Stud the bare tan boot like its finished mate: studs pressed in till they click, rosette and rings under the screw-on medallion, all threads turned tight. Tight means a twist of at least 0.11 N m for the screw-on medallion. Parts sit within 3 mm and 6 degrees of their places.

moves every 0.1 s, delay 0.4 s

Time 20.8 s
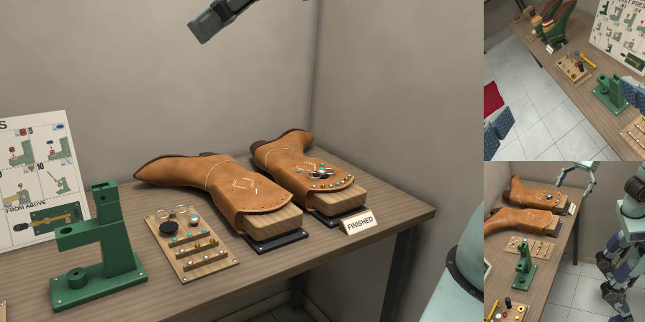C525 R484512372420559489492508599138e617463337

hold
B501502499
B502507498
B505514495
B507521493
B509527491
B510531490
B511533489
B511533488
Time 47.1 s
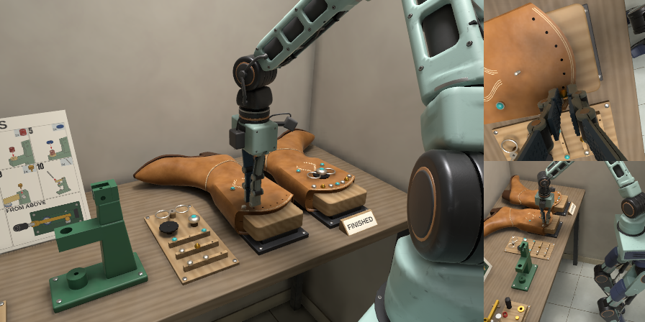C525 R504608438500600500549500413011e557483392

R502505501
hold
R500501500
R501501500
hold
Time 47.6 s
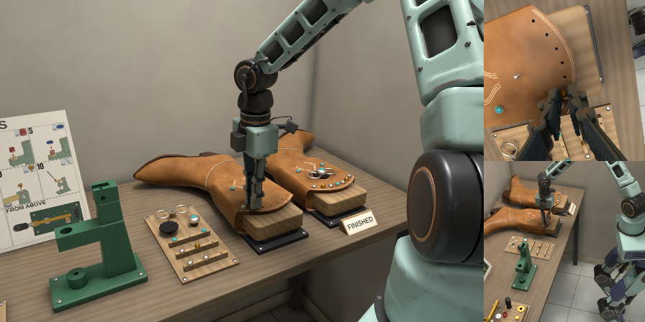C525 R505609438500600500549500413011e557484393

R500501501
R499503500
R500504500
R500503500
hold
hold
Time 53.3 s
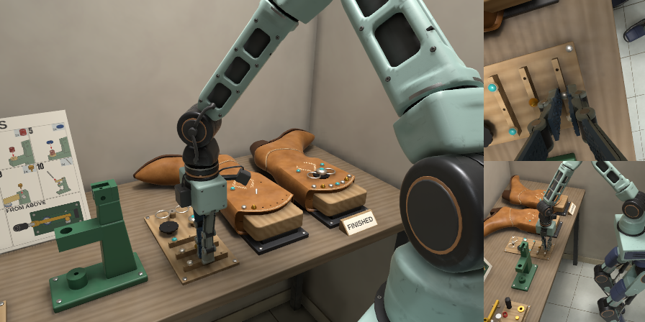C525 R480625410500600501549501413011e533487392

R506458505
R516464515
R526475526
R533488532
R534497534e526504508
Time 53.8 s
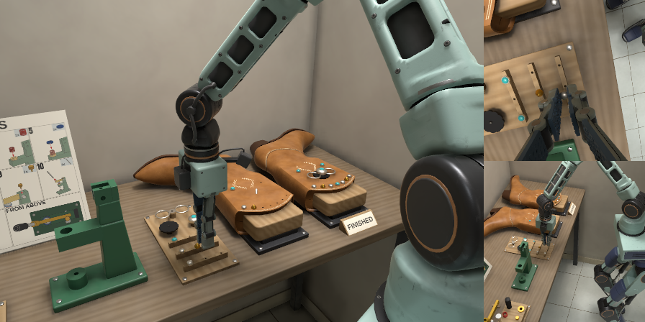C525 R480613411500600501549501413011e537482389

R535500534
R535501535
R532502531
R525504525
R517508516
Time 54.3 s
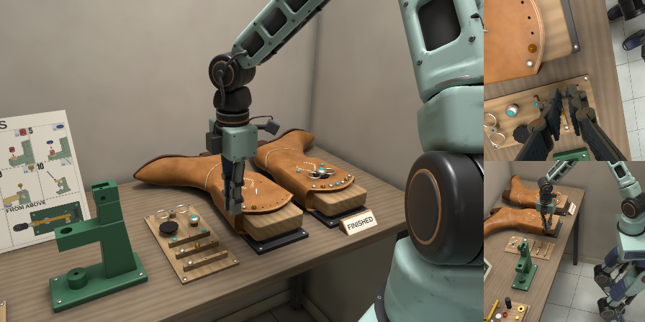C525 R496604425500600500549500413011e551478386

R509511509
R503508503
hold
hold
hold
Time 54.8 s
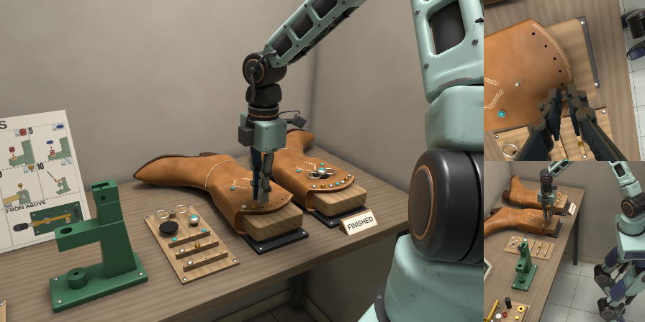C525 R509607438500600500549500413011e560482391

R501503501
R502505502
R502505501
hold
R500501500
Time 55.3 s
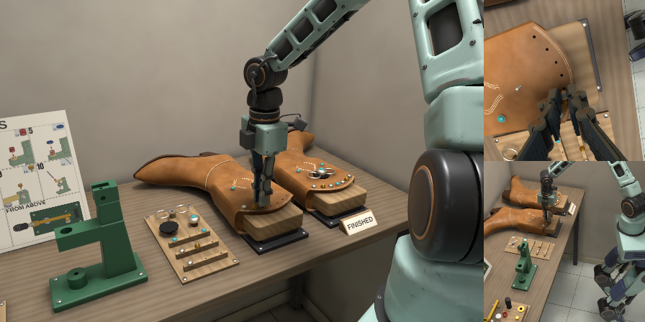C525 R510608439500600500549501413011e560482391

R501501500
R500501501
hold
R499502500
R500504499
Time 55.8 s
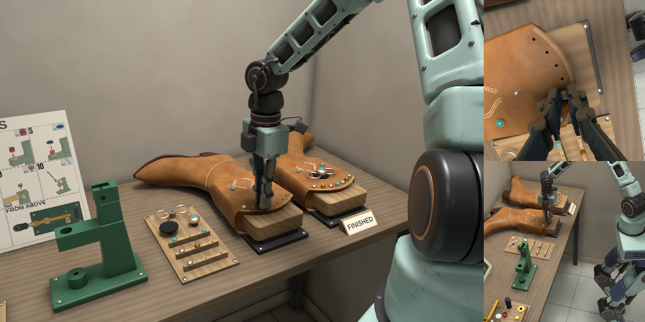C525 R510610439500600500549500413011e560483392

R500504500
hold
hold
R500500500500500500510
R500500500500500500508
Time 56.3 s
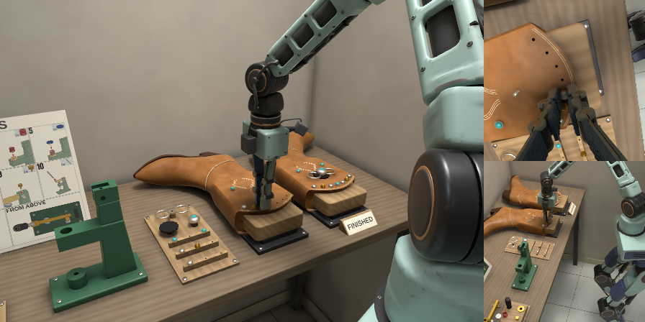C525 R510611439500600500549500413011e560484393

hold
hold
R500500499
R500496499
R500492499
R500494500
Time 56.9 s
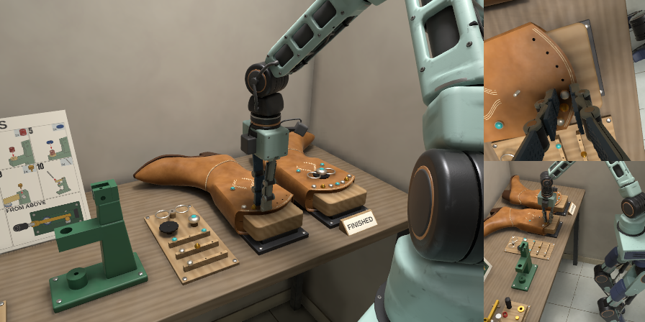C525 R510611439500600501549501413019e559484393

hold
hold
R500499500500500500481
hold
R500500500
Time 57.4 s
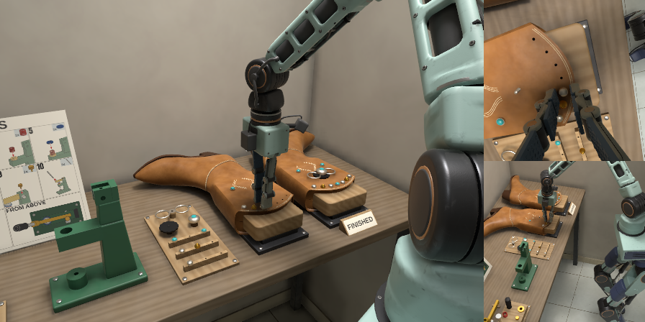C525 R510609439500600500549501413019e560483392

hold
R500502500
R500507500
R500513500
R500515500
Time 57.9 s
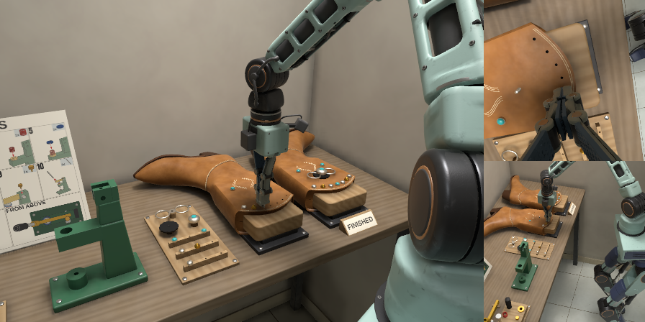C525 R510609439500600500549500413000e560483392

R500517501
R500518501
hold
hold
R500503500
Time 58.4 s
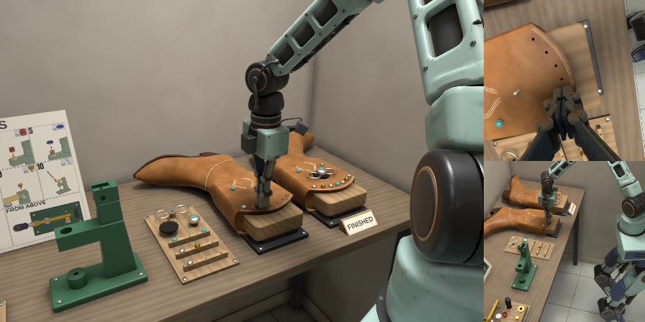C525 R510610439500600501549501413000e559484393

R496489500499500500518
R481482497
R466483494
R456492493
R453498493
R451503492
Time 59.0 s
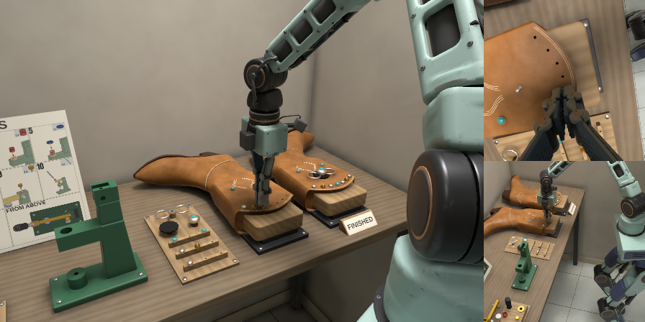C525 R509607439500600500549501413006e559483392

R455509493e473516511
R465524495
R479535497
R489535499
R497525500
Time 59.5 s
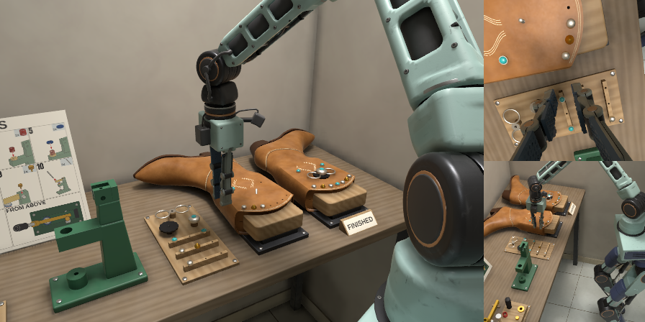C525 R485605435500600500549500413024e546485393

R501513500
hold
R500500500
hold
R500502500
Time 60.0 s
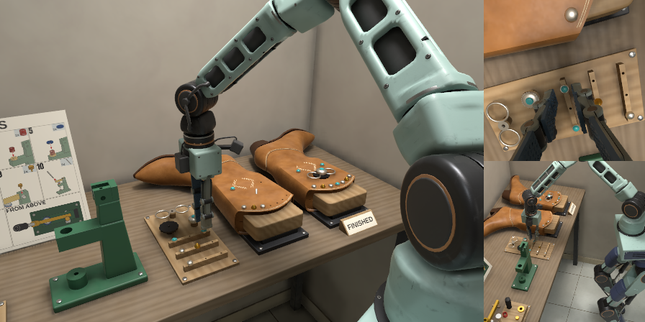C525 R476620434500600500549500413024e536495400

R500509500
R500515500
R499512501
hold
R500500500
R501500500500500500476
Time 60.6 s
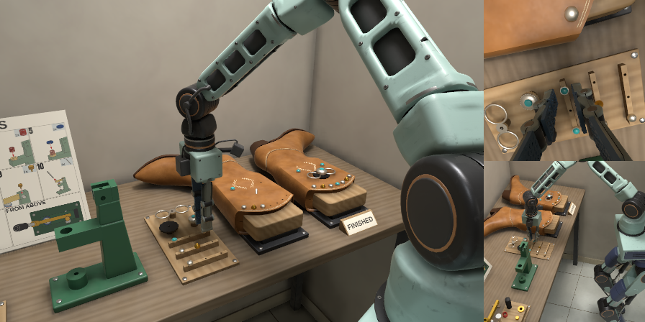C525 R476622434500600501549500413024e536496401

hold
R500500500
hold
hold
hold
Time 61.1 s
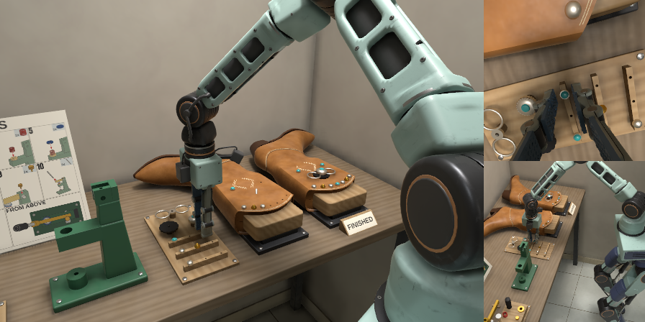C525 R476625434500600500549500413023e535498402

R500498500
R500489500
R500478500
R502466500
R507460500
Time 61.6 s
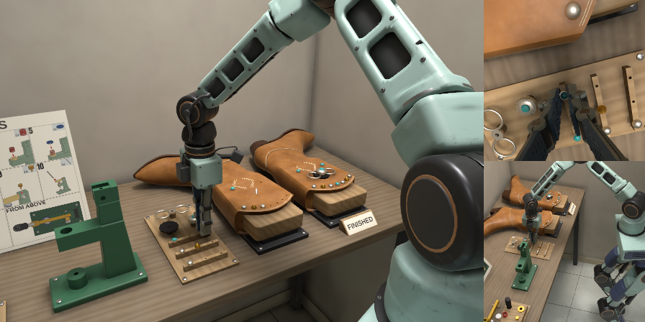C525 R476625434500600500549500413011e535498402

R519465502
R531474506
R540486508
R544496508
R546500508
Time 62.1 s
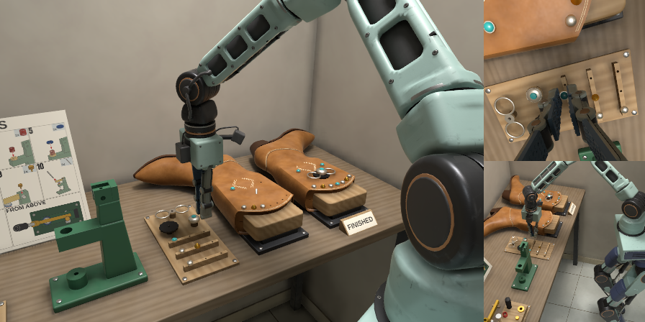C525 R477611434500600501549501413011e539490397

R545501508
R542502508
R534504507e521499498
R522508504
R511511502
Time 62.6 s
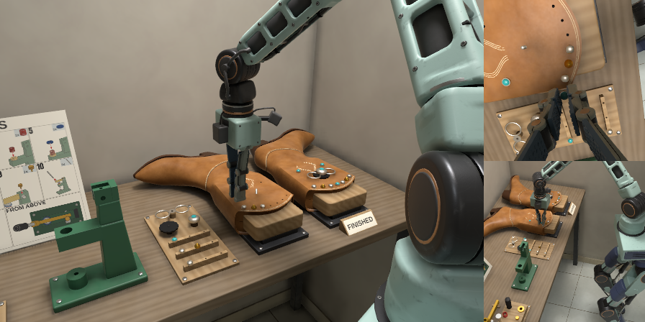C525 R498604438499600500549501413011e554483392

R504508501
hold
hold
R502503501
R504505502
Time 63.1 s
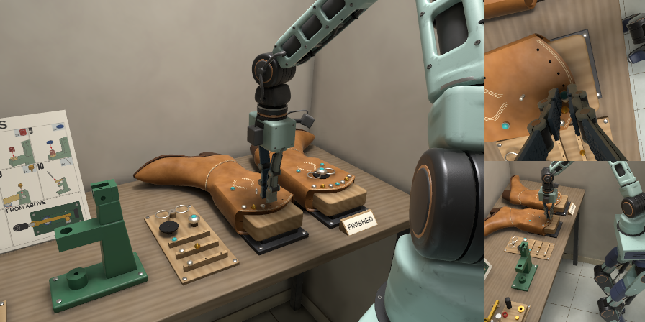C525 R514607440500600500549500413011e562483391

R502505502
hold
R500501500
R501501499
R501501500
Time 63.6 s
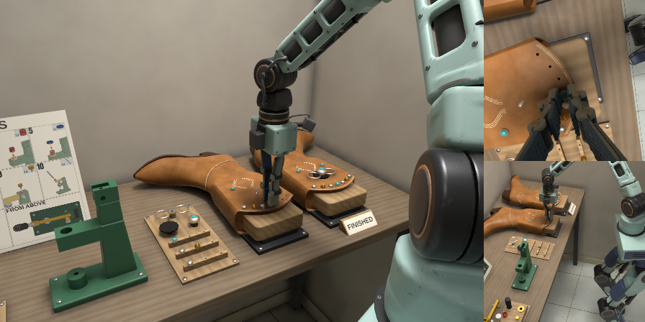C525 R515609441500600500549500413011e563483392

R500501501
R500503501
R500504500
R500504500
hold
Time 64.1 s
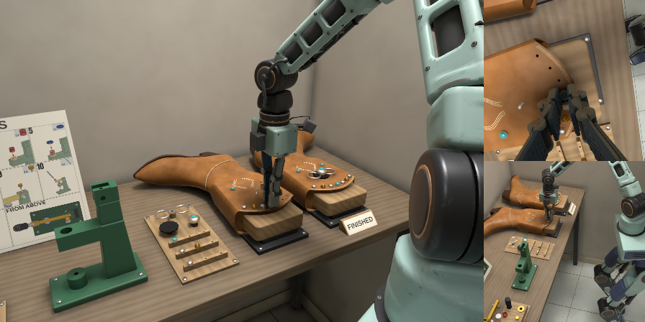C525 R515610441500600500549500413011e563484392

hold
R500500500500500500510
R500500500500500500507
hold
hold
hold
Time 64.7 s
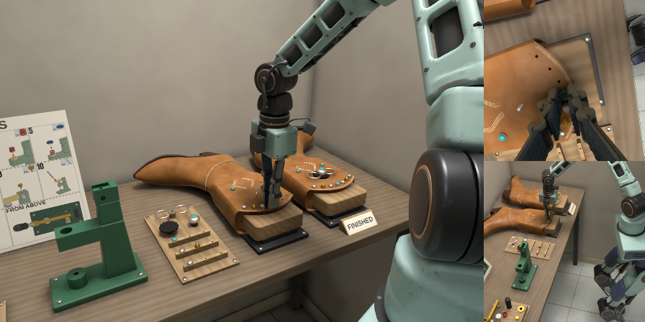C525 R515611441500600500549500413011e562484393

R499496499
R499492499500500500482
R500493500
hold
R500500500
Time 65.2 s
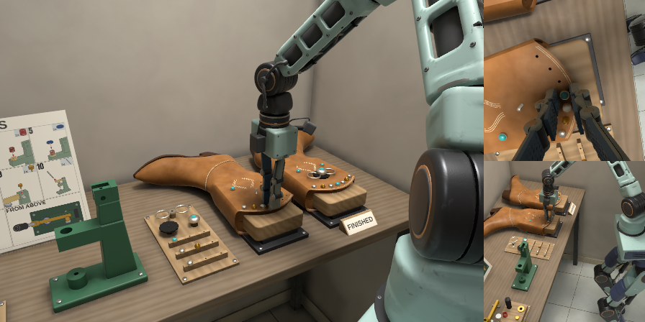C525 R515611441500600500549500413018e562484393

R500501500
R500509500
R500516500
R500517500
R500517500
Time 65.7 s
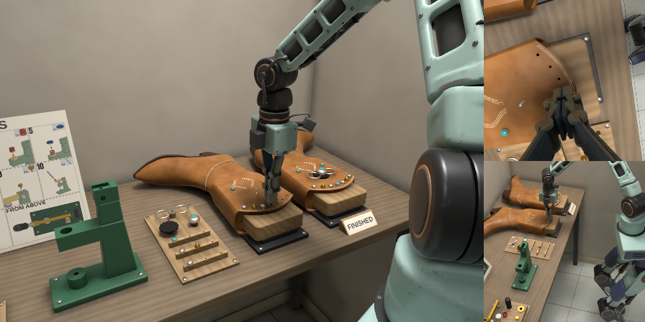C525 R515609441500600500549500413000e563483392

R500518501
hold
hold
R500503500
R497489499499500500518
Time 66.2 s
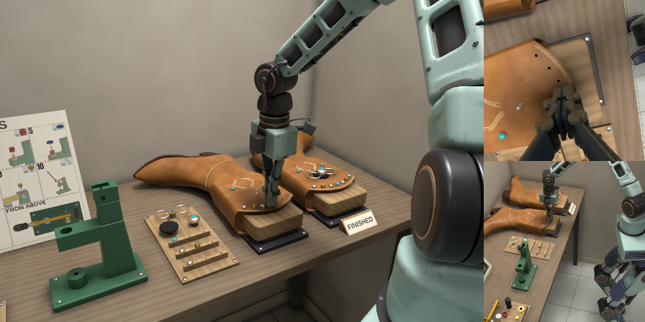C525 R515611441500600501549501413000e562484393

R485481492
R471481484
R460490479
R457497477
R458499477
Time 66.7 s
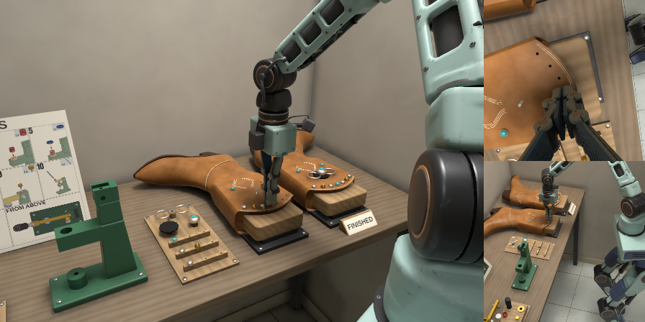C525 R514608441500600500549500413005e562483392

R458500477e477502501
R456500477e476504502
R457501477e475505501
R457504477
R459510478
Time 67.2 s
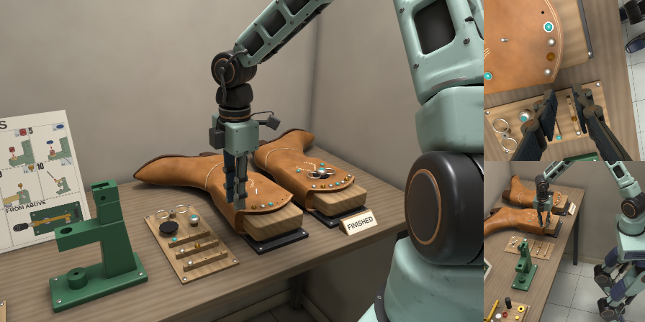C525 R492604429500600500549500413024e551480389

R469523484
R480535490
R491535495
R497526499
R500512501
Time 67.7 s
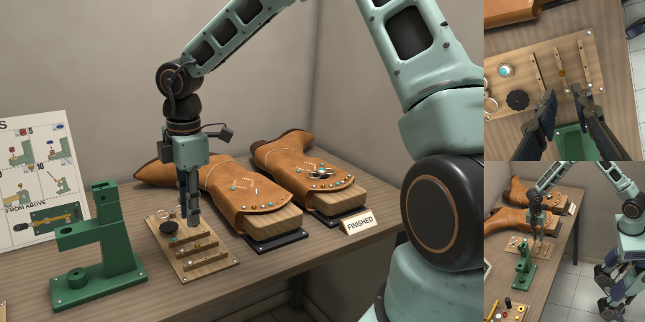C525 R470607418501600500549500413024e536484390

hold
R500500500
hold
R500501500
R500508500
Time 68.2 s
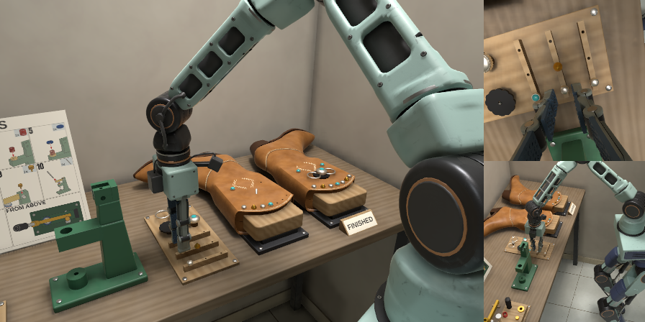C525 R466621416500600500549500413024e528492394

R501514500
R500511500
R500504500
hold
R501500500500500500476
hold
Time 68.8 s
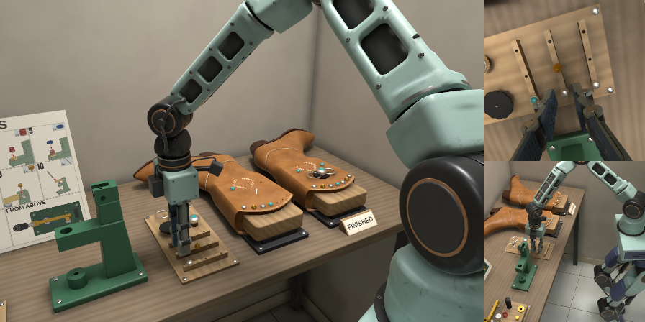C525 R466624416500600500549500413024e527493395

R500500500
hold
hold
hold
R500498500
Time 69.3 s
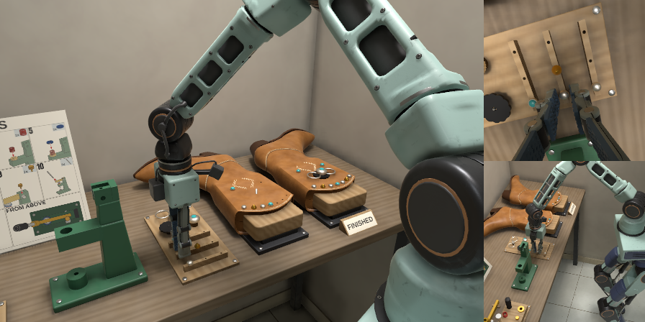C525 R466625416500600500549500413013e526494396

R500489500
R501478500
R502467501
R506460503
R517465509
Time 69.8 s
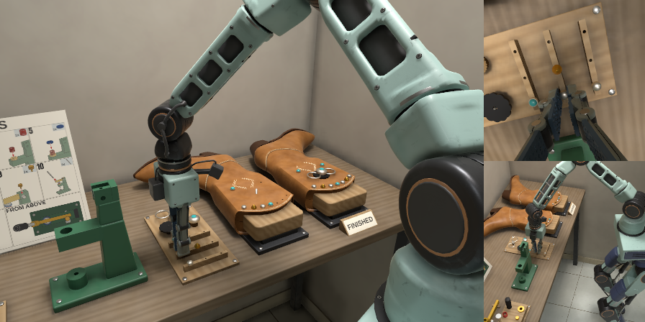C525 R466624416500600500549500413011e527494396

R528474515
R536487520
R540496522e529495502
R541500522500500500500e528498503
R541500523
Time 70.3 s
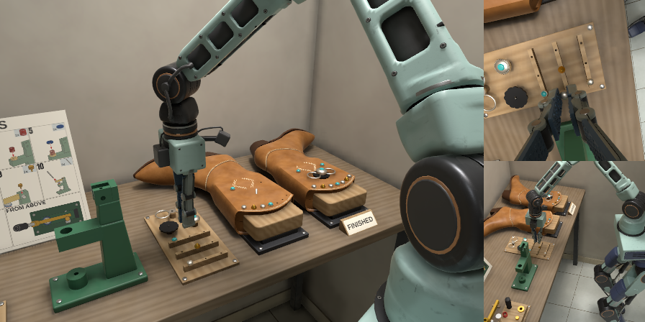C525 R471606418500600501549501413011e534484390

R540500522
R541500522
R542500523
R541500523
R536502520
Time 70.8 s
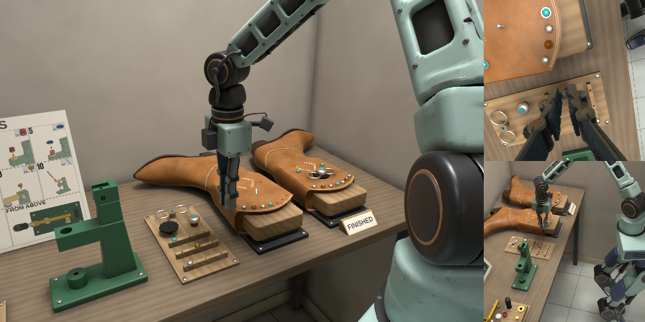C525 R493604430499600500549500413011e550481390

R531504517501500499500
R520508511
R510511506
R503508502
hold
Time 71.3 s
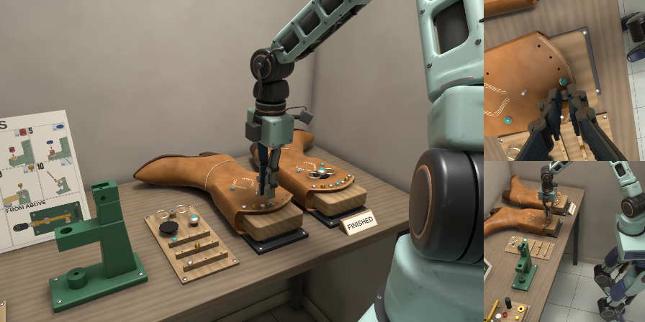C525 R514605441499600500549500413011e562481390

hold
hold
R501503502
R503505503
R502505502
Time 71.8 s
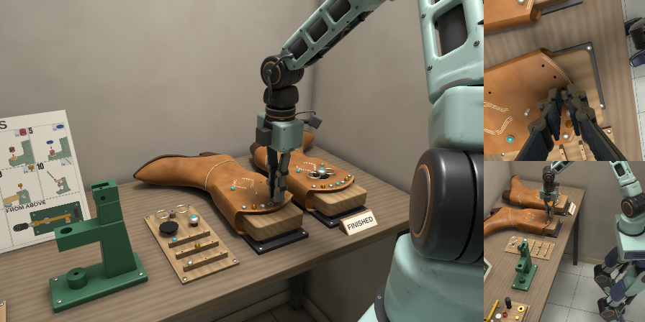C525 R518608443500600501549501413011e564483391

R500503500
R500501499
hold
R501501501
R500501501
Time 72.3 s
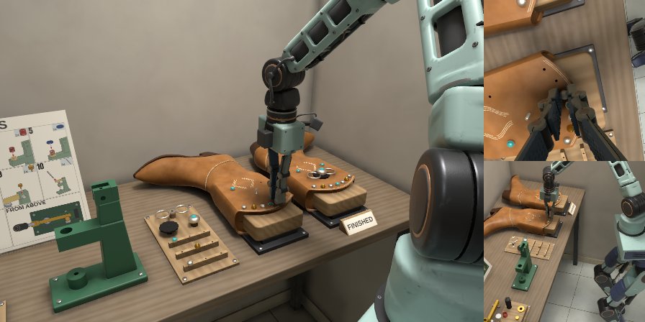C525 R519610444500600501549501413011e564484392

R499503500
R500504500
R500504500
hold
hold
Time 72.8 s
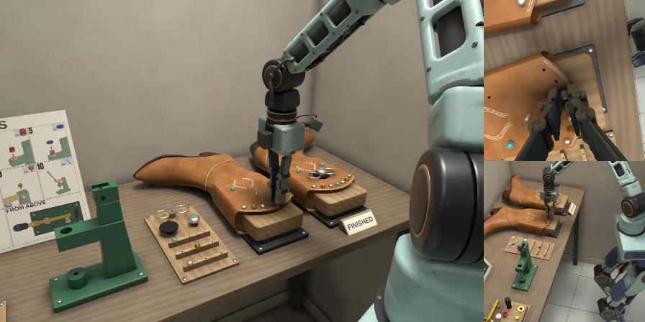C525 R519610444500600501549501413011e564484393

R500500500499500500510
R500500500499500500508
hold
R500501499
R500498499
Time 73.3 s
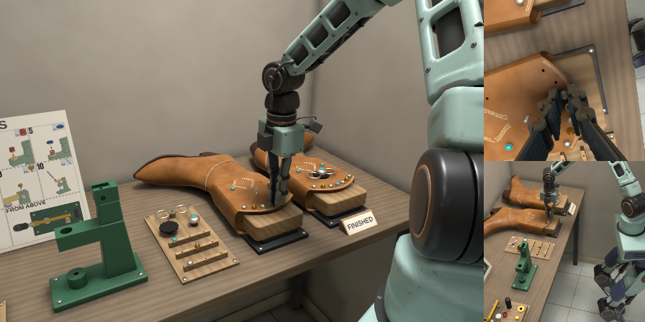C525 R519611444500600501549501413011e564485393

R499494499
R499492500
hold
hold
R500500500500500500481
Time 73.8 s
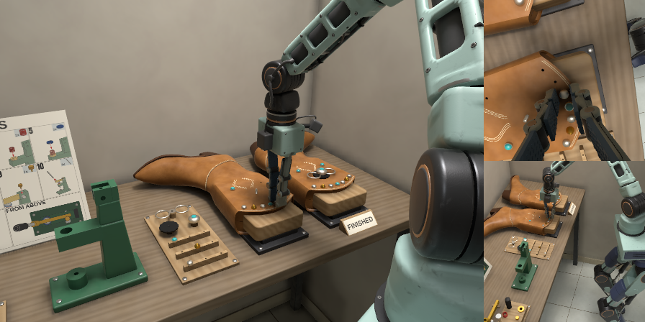C525 R519610444500600500549500413019e564485393

hold
hold
hold
R500502500
R500507500
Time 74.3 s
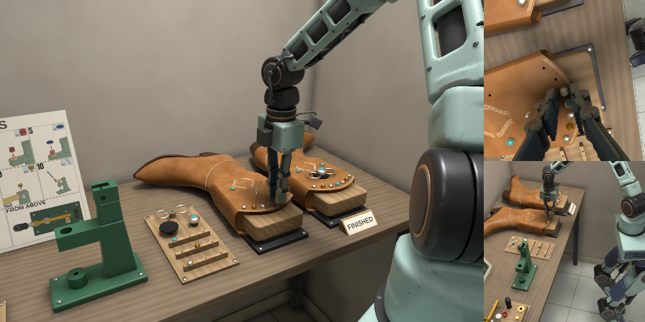C525 R519609444500600500549500413014e564484392

R500513500
R500514500
R501517500
R501518500
hold
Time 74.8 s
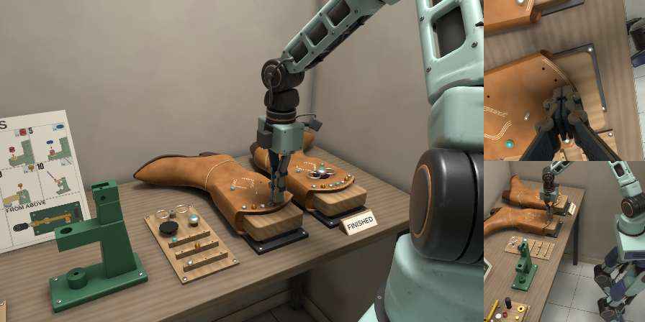C525 R519610444500600500549500413000e564484393

hold
R501503500e505502500
R497489498499501500518
R482482490
R465483480
R455492475
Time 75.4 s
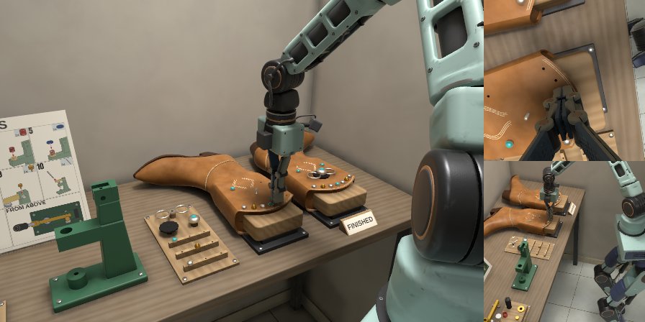C525 R519610444500600501549501413000e564485393

R453498475
R451499474
R452500474
R452503473
R454509474
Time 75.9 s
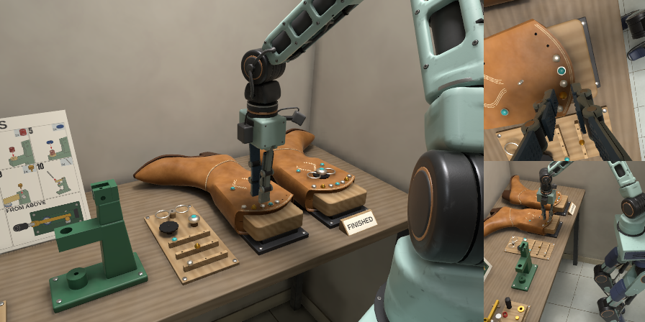C525 R506604437500600500549500413024e558481390

R466523482e476515510
R478536488
R490536495
R496525499
R500513500
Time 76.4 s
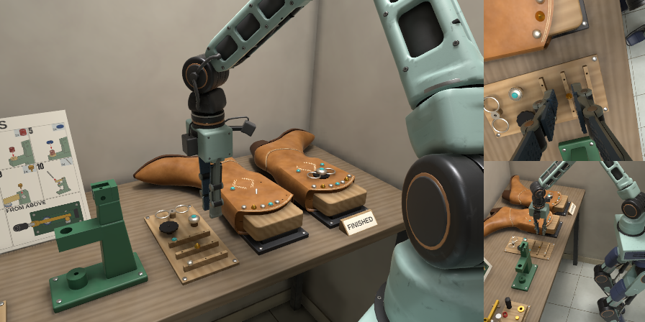C525 R480606423501600501549500413024e541482390

hold
hold
hold
hold
R500508501
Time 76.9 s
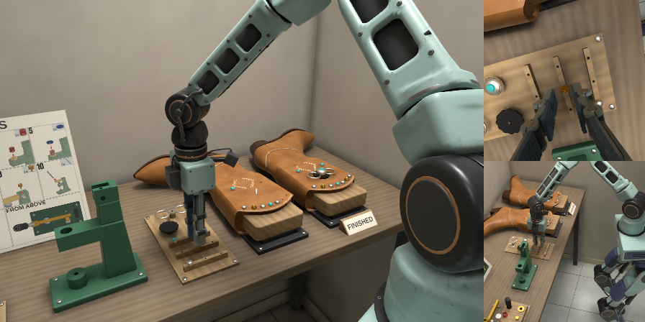C525 R474620420501600500549500413024e533490395

R500515500
R500513500
R499504500
hold
R500500500500499501476
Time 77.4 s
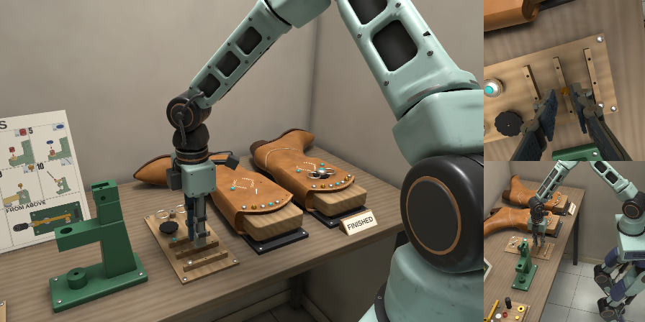C525 R474623420500600500548500413024e533491396

hold
R500500500500500500500
hold
hold
hold
